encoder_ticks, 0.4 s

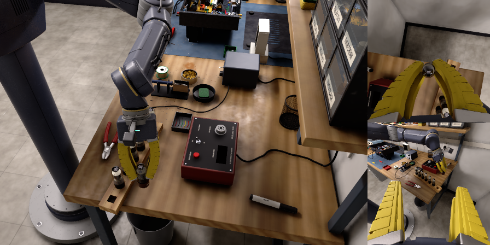R joints 4 38 47 133 -112 117 -54, 379 -376 1156, 54 77 -36, 79 -60 -11, 110. L joints 77 4 -85 74 -133 75 -4, 690 -161 961, 28 -38 -88, -81 -58 0, 19. Camera 1008 -489 1609, -36 60 -72, 86 51 0
2094,2476,2581,3561,777,3379,1436,110,2922,2098,1084,2894,538,2900,2000,19

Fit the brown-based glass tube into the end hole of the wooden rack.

2094,2477,2581,3561,776,3379,1437,110,2913,2087,1059,2997,557,2898,1959,10
